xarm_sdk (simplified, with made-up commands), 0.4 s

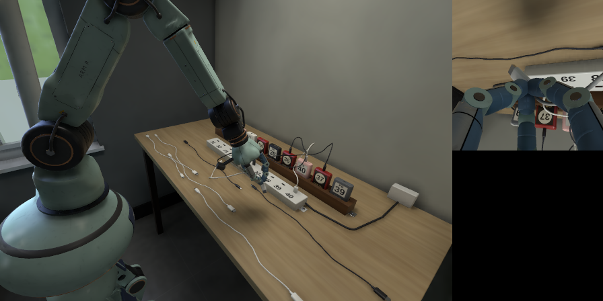R 472 -225 138, 36 -34 -87, 75 66 6, 0, tips 0 -7 147, 7 3 146, -8 3 147. Base. Camera 29 -621 556, 53 70 -48, 81 -59 3
arm.set_servo_cartesian([471.6, -225.4, 137.6, 176.2, 29.7, 129.2])
arm.set_gripper_position(0)
arm.move_thumb(0.0, -7.0, 146.8)
arm.move_index(7.0, 3.3, 146.4)
arm.move_middle(-7.5, 3.1, 146.5)
base.move(0.0, 0.0, 0.0)

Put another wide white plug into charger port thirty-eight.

arm.set_servo_cartesian([498.8, -202.7, 146.5, 160.2, 24.9, 113.2])
arm.move_thumb(0.0, -0.8, 143.8)
arm.move_index(-0.1, -0.6, 142.5)
arm.move_middle(-0.3, 0.3, 142.7)
